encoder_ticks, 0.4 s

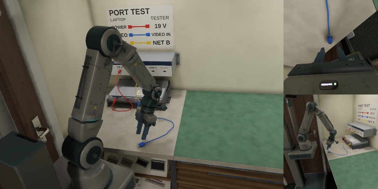R joints 9 23 -5 127 10 51 -170, 371 -50 69, -31 19 -93, -53 -85 0, 41. Torso joints 536. Camera -371 -529 781, 74 45 -49, 47 -88 -9
2155,2311,1993,3493,2165,2626,110,41,536

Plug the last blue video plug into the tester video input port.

2255,2388,2101,3502,2132,2532,170,41,536
